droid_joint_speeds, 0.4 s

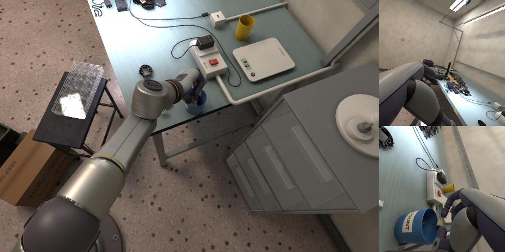R joints 0 65 62 -106 25 57, 825 -273 845, 28 -50 -82, 95 28 15, 2, tips 17 32 113, 25 69 114, 5 33 88, -11 29 78. L joints -47 14 142 69 -73 11, 427 120 1053, 80 -32 -52, -52 -79 -33, 106, tips 17 12 136, 28 -115 137, 6 -116 138, -18 -116 134. Camera 470 -388 1456, 36 13 -92, 48 -87 6

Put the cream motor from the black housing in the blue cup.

[-0.06, 0.11, -0.11, 0.18, 0.22, 0.04, 1.00, 0.000, 0.000, 0.000, 0.000, 0.000, 0.000, 0.000, 0.000, 0.000, 0.000, 0.000, 0.000, 0.00, 0.00, 0.00, 0.00, 0.00, 0.00, 0.00, 0.000, 0.000, 0.000, 0.000, 0.000, 0.000, 0.000, 0.000, 0.000, 0.000, 0.000, 0.000]
